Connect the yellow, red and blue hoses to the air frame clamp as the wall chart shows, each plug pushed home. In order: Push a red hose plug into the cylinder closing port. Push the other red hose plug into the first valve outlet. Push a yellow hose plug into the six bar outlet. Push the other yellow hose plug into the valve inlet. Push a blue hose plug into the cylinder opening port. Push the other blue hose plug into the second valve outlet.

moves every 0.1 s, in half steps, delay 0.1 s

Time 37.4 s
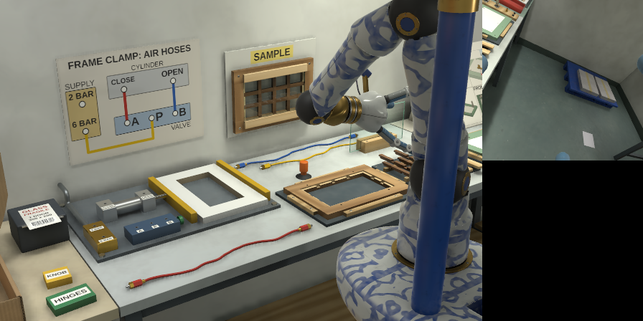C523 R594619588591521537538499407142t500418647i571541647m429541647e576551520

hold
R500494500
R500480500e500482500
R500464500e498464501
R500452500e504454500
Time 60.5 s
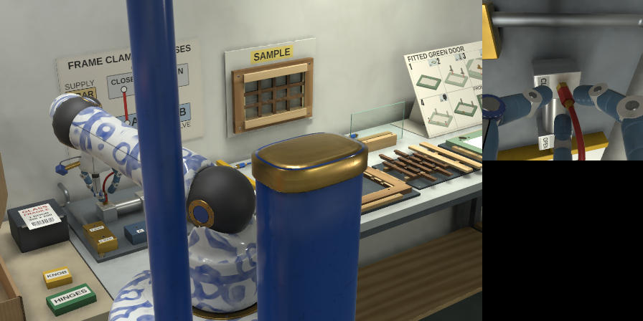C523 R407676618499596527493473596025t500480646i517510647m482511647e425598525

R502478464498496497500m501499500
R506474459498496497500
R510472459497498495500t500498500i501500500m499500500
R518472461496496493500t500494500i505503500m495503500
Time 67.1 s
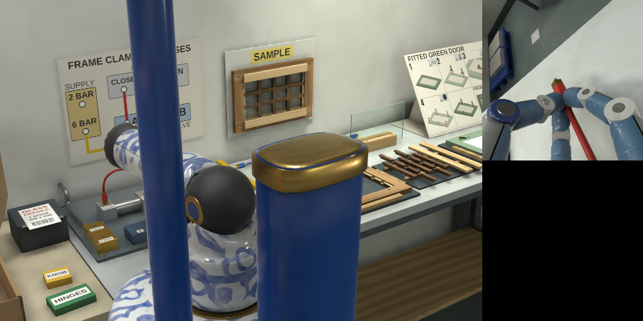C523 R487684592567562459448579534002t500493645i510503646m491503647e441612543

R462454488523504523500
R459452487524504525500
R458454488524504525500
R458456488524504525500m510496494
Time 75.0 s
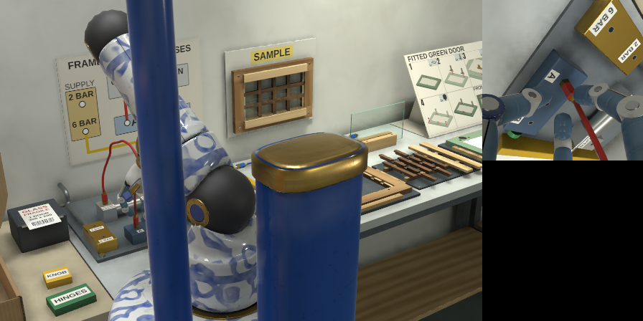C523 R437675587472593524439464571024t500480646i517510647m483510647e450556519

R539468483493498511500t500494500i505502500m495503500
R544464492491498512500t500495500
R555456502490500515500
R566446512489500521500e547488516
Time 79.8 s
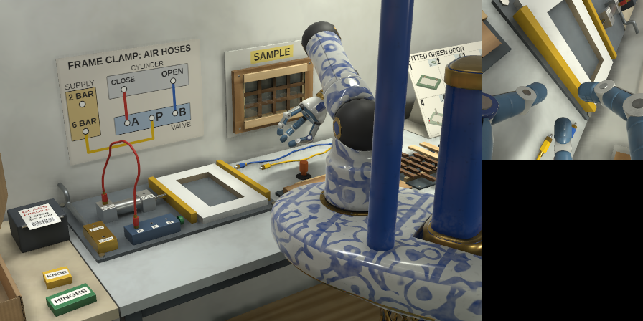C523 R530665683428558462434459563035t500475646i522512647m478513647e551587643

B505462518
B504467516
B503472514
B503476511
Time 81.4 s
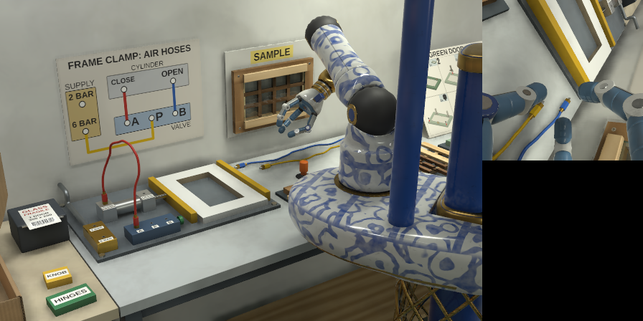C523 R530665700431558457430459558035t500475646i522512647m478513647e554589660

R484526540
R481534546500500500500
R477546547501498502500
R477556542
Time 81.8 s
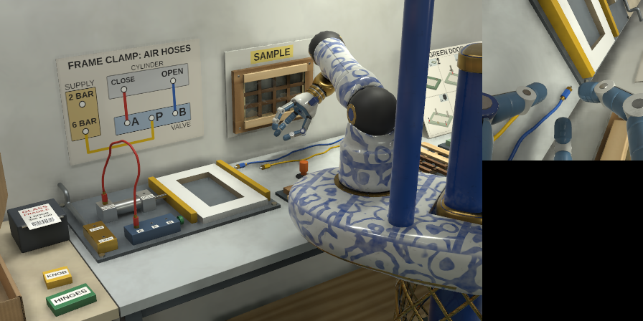C523 R526673709432558455428460557035t500475646i522512647m478513647e558603665

R480560524
R483556506
R486548497
R491536496
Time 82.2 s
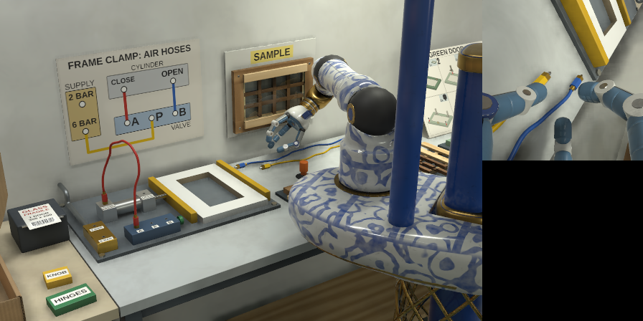C523 R522684712431557455429459557035t500475646i522512647m478513647e561616666

R496520498500500500500
hold
hold
hold
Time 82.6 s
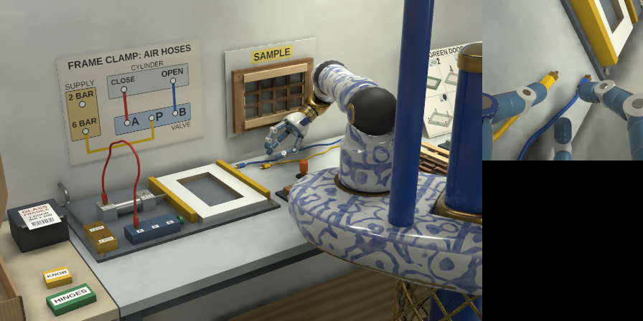C523 R521687711432557455429459557035t500475646i522512647m478513647e561618666

R499508494t500504500i495498500m504497500
R498516489
R496524486t500504500i495497500m504497500
R493528485500498500500t500501500i498499499m502499499
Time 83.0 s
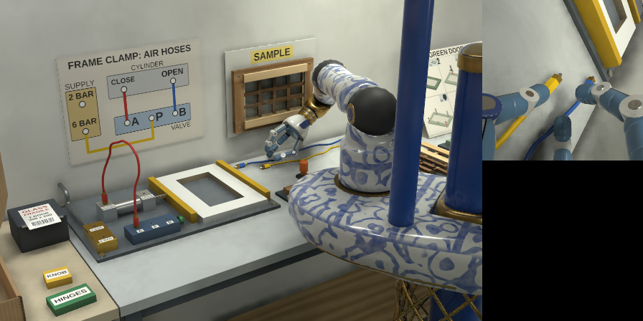C523 R521690709431557455429459557027t500478646i518511647m481511647e560618666

R493526488t500504498i494496497m506497497
R493522492t500504500i497498500m504498500
R495518496i497498501
R499512498t500502501i498499501
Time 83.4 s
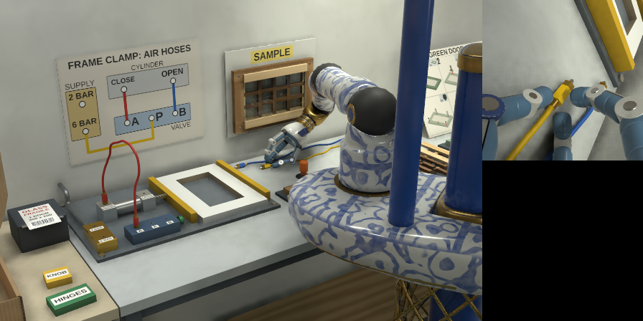C523 R520695708432557454428459556018t500483646i514508646m486509646e559620665

R499512498t500503501i496498500m503498501
R498514501t500502501i496497500m503496500
R498512501t500501501i496498500m503496500
Rt500499502i496498500m503495500
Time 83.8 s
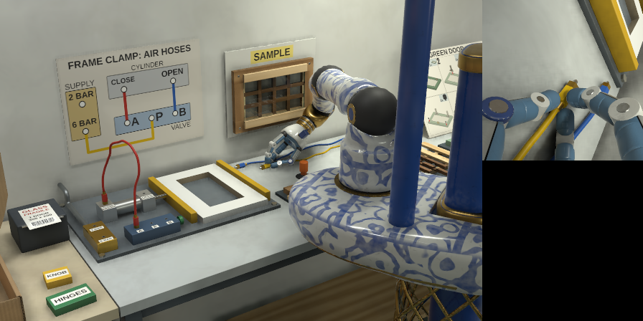C523 R520696707432557454428459556008t500489645i510506647m490509646e559622665

Rt500495502i495498500m498498500
Rt500495502i496497500
Rt500498501i498499499m501496499
R497510499t500501500i494497496m505494497
Rt500503500i493496495m507493497
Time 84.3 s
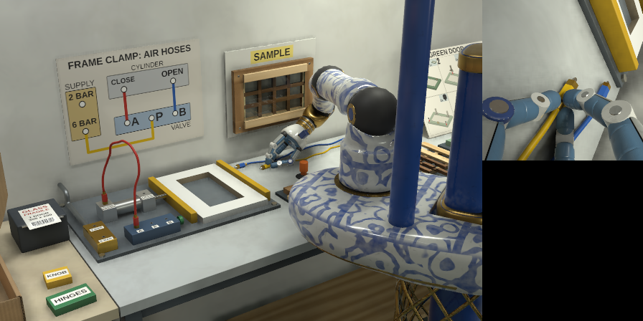C523 R520696707432557454428459556005t500490644i508505647m491508646e559622665

R497508499
R496502498
R493492492
R492476486
R492462484m506494496e468448494
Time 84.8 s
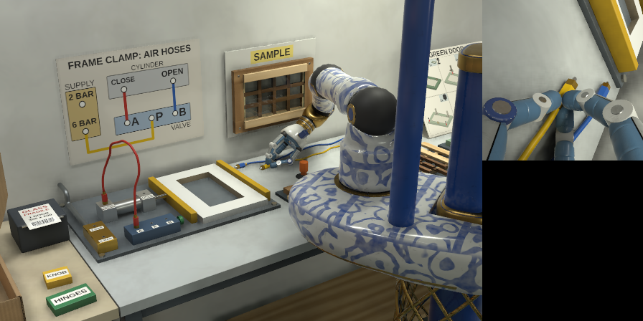C523 R519695706432557454428459557002t500489646i506503645m492507647e557617665

R493458485t500505498i494497497m507494495
R493464488
R496478493m507494496
hold
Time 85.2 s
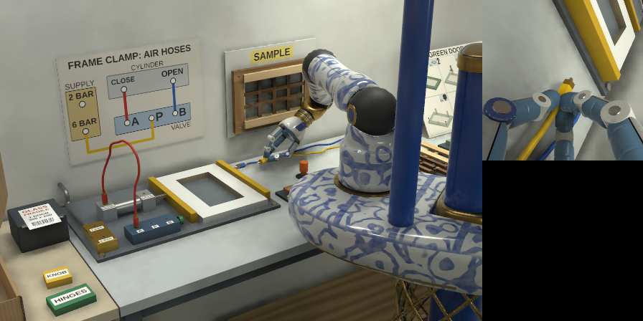C523 R517687704431557455429459557001t500489646i505502645m492507646e552608664

hold
hold
R483492487508498502500
R463484473515496505500
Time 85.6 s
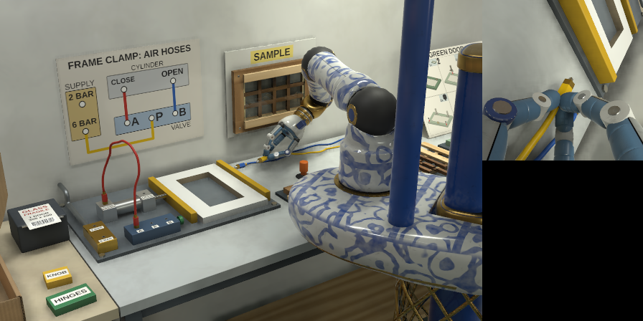C523 R517687703432557455428459556001t500489646i505502645m492507646e551606663

R444476461523494507500m508493495
R435472455527494509500t500506497i493497496m509493494
R424468448532492511500t500507497i492496496m510492494e441418454
R418466442534492510500t500508496i492496495m510492493
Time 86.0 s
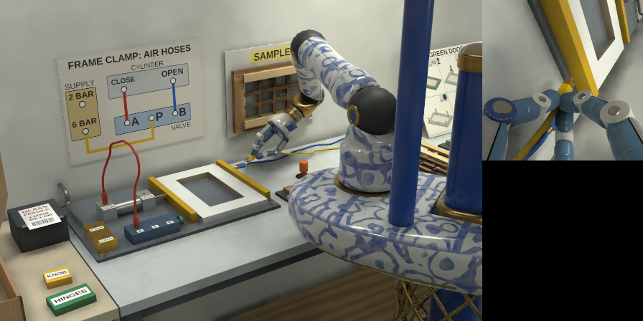C523 R505682695429560463430444545001t500489646i505502645m492506646e540590656

R415466437535492512500t500506497i493497496m509493494
R420468434535490512500i494498497m508494495
R426470428534488510500i493497496m509493494e465434439
R432474422534486510500t500507497i492496496m510492494e469440437
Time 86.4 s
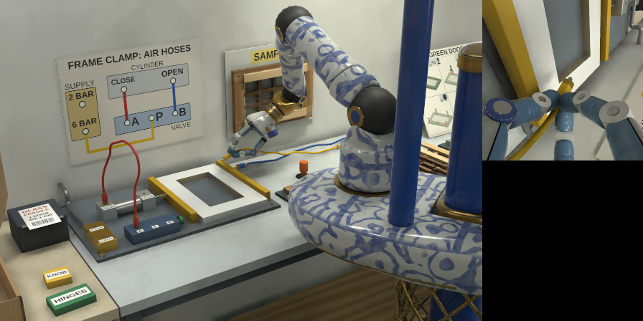C523 R487675681425561475434429524001t500489646i504502645m492506646e531573643

R441478419533482508500i493497496m509493495e474448441
R453484419531480505500t500505497i495498497m507494495
R458486415530478503500
R462488413532476502500t500506497m508494495
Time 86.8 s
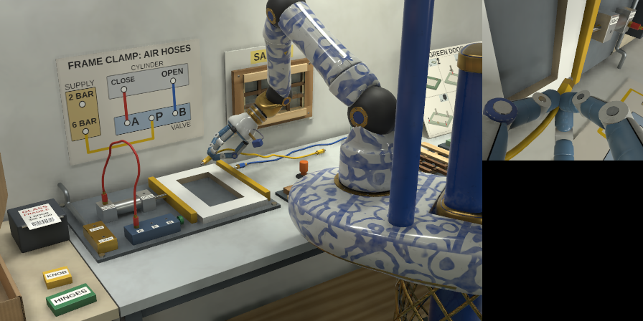C523 R475671663424562480437422497001t500489646i504502645m492506647e527563631

R465490411532476502500
R468492412529476501500
R466490413530478503500
R466492413530478503500e479476431
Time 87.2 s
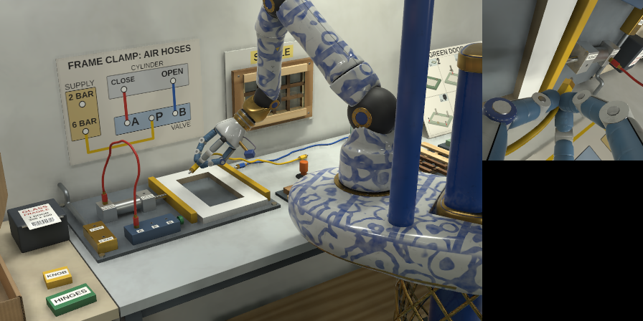C523 R468669644426565482442425469001t500489646i504502645m492506646e525555619

R474496427523482500500e443498399
R479498442519486500500e419520374
R480496451519486500500i494497497e423532369
R478494448521486499500t500508497i492496496m510493494e444532368
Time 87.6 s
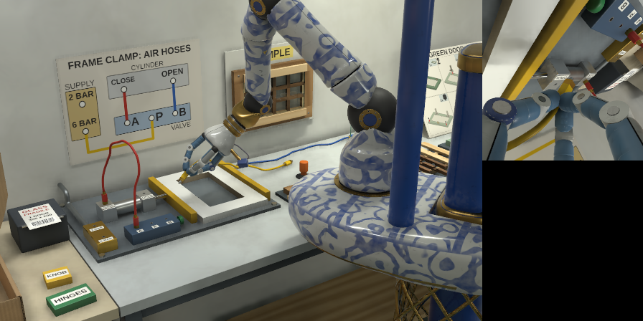C523 R463668630427567484448432449001t500489646i504502645m492506646e511558595

R472494430526486496500t500509496i491496495m511492493e474518361
R467494415532486490500e506502359
R467494410534488486500e522502351
R465496411533488485500t500507497i493497496m509493495e528520342
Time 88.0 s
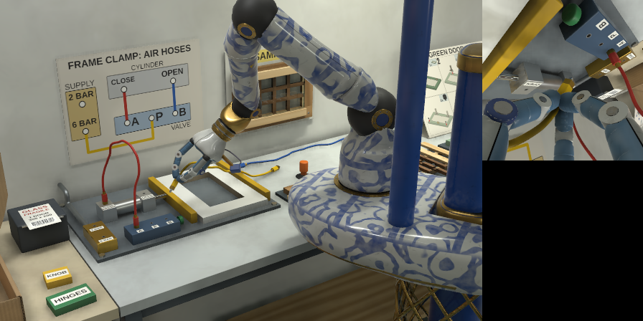C523 R458667614432573491451446431000t500489646i504502645m492506646e510560565

R465498411533488485500t500508496i492496495m510492494e539538341
R464498410534486486500i491496495m511492493e551532364
R459498410534486486500
R452502417533488485500t500507496i493497496m510493494
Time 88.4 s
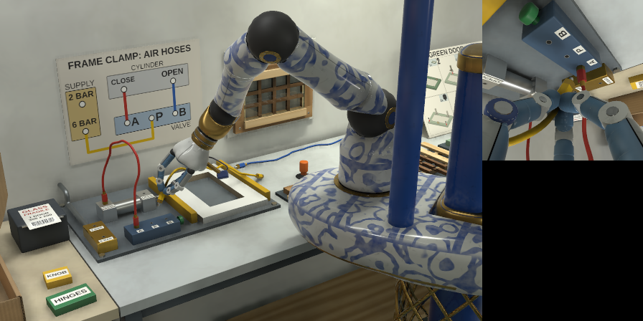C523 R451667595441581503455470416000t500489646i504501645m492506647e520565538

R440506424531488481500t500508496i492496495m511492493
R423508439530488480500i491496495
R403508463526488477500t500509496
R398512487522492475500t500505498i495498498m507494496
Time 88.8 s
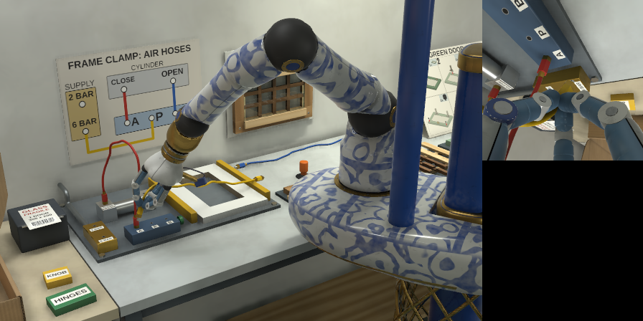C523 R437669580452586517461496408000t500489646i504501645m492506647e520572532

R407518505521494473500t500506497i495498497m508494495
R422516510519494477500t500499500i501501501m500499500e441602507
R439512511513494483500i497499501
R459508506510496489500
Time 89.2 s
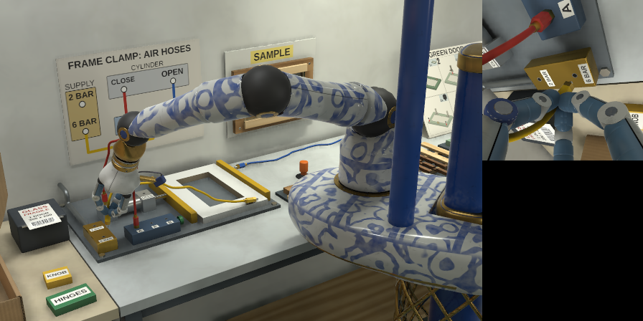C523 R419672581468590529466517407002t500488647i505501646m492506647e508593533

R479504504
Rt500504499i497499498m505497498
Rt500508497i493497495m509495495
Rt500510496i490495493m512493493
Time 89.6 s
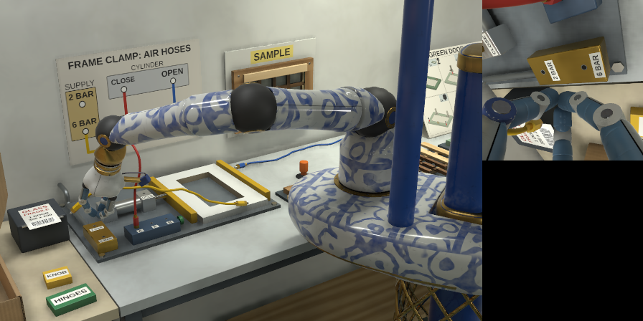C523 R415673581471590531468522408001t500488647i504501647m491505647e506596534

Rt500510495i488494492m513493492
Rm512493493
hold
Rt500505498i493497496m508496496
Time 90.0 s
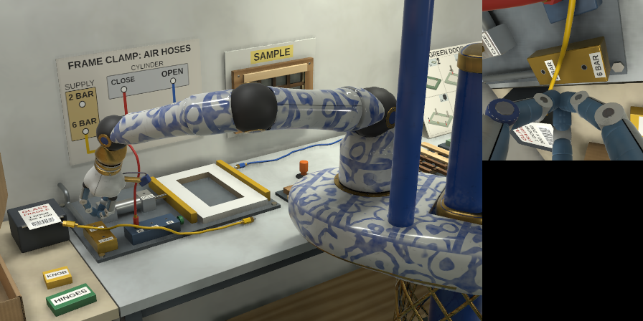C523 R415673581470590531468521408000t500490646i504501647m493504646e506595534

Rt500502499i496499498m504498498
hold
Rt500502498
hold
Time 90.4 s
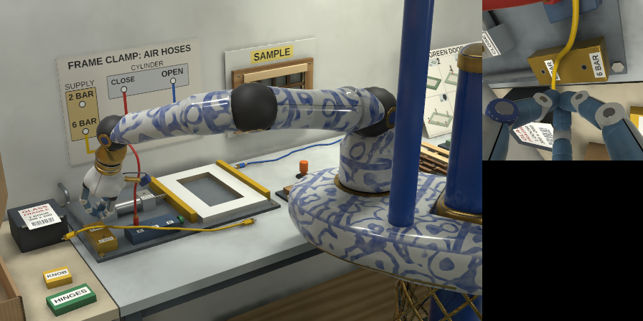C523 R415673581470590531468521408000t500489647i504501647m492504647e506595534

Ri496499497
Rm504497497
hold
R498500501498508504500t500502499i497500498m502498498
